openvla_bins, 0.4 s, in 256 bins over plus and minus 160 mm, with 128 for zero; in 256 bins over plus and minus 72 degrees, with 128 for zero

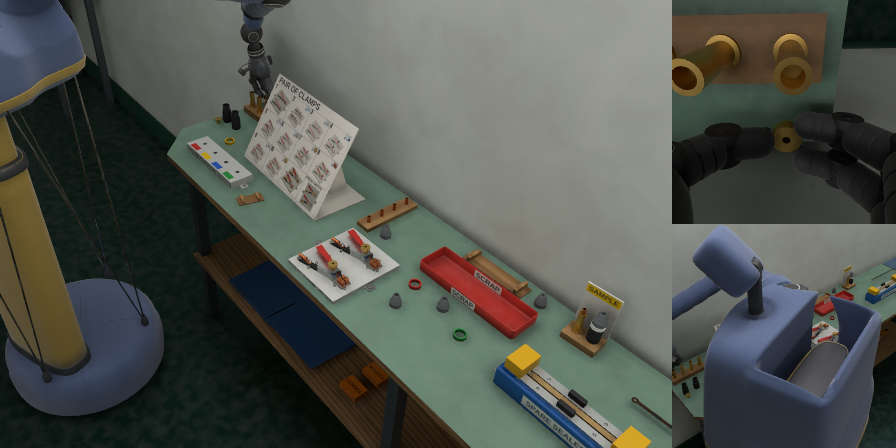R -259 -477 2362, 13 71 70, -55 -53 64, 13, tips 0 -19 158, 15 17 160, -15 18 160. Base. Camera 1163, 2 -78 -63

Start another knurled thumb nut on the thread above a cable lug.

121 101 96 128 127 127 0 128 128 128 128 128 128 128 128 128 128 128 128
